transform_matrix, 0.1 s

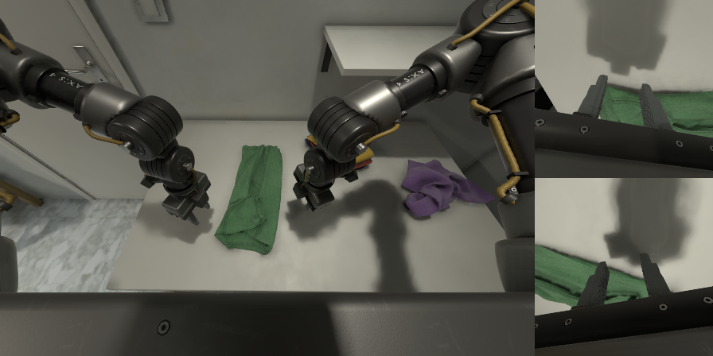R 396 -105 85, 15 6 -99, -91 -37 -17, 43. L 355 187 80, -5 -2 -100, 92 -38 -4, 44. Base. Head 0 54. Camera 123 0 573, 58 0 -81, 0 -100 0
right matrix: 0.379 -0.912 0.154 0.396 -0.925 -0.374 0.064 -0.105 -0.001 -0.167 -0.986 0.085; gripper: 0.043
left matrix: 0.378 0.924 -0.049 0.355 0.925 -0.380 -0.019 0.187 -0.036 -0.038 -0.999 0.080; gripper: 0.044
base: 0.000 0.000 0.000
head: 0.000 0.951

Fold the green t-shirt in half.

right matrix: 0.263 -0.960 0.100 0.383 -0.964 -0.257 0.065 -0.108 -0.037 -0.114 -0.993 0.082
left matrix: 0.313 0.948 -0.049 0.355 0.949 -0.315 -0.021 0.198 -0.036 -0.039 -0.999 0.078
head: -0.001 0.949
